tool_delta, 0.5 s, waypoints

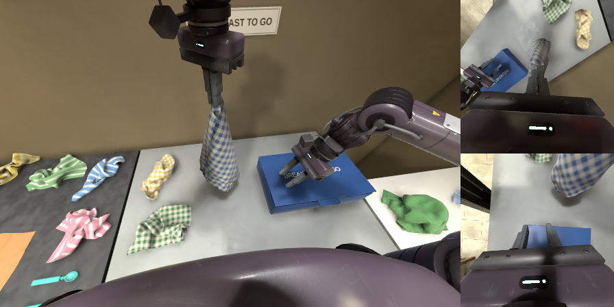R 181 438 243, -50 86 -14, -27 -1 96, 35. L -35 195 305, 0 100 -3, -81 1 58, 2. Base. Head -8 52. Camera 668, 0 79 61, 100 0 0

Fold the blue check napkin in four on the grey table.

R494493494504484494500 L484494500498497544502 B500500500
